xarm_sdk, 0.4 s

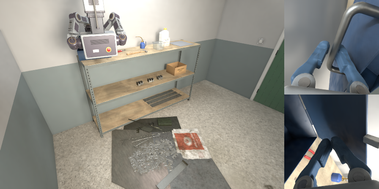R 526 -99 1425, 96 -2 -27, 27 0 96, 0. L 571 56 1479, 70 -1 -71, -71 1 -70, 8. Base. Camera -1413 103 1770, 79 -29 -53, -35 -94 -1
right.set_servo_cartesian([526.0, -99.3, 1425.4, 105.8, 0.1, 88.9])
right.set_gripper_position(0)
left.set_servo_cartesian([571.1, 56.1, 1479.1, -135.3, 0.0, -90.6])
left.set_gripper_position(97)
base.move(0.0, 0.0, 0.0)

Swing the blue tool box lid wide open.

right.set_servo_cartesian([541.2, -98.9, 1436.5, 105.2, 0.2, 89.1])
right.set_gripper_position(4)
left.set_servo_cartesian([571.4, 56.1, 1479.5, -135.2, -0.1, -90.7])
left.set_gripper_position(106)
base.move(0.0, -0.1, 0.0)
